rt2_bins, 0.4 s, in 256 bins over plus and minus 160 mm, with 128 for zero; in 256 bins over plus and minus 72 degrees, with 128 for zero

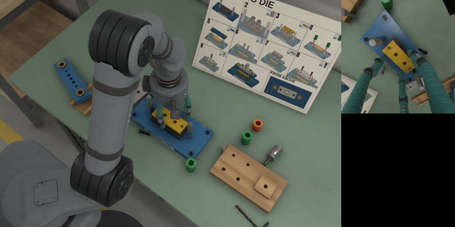R 480 -39 68, 0 0 -100, -100 0 0, 74. Camera 111 -365 970, 36 32 -88, 61 -79 -4

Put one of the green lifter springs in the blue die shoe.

0 120 116 177 128 128 131 108
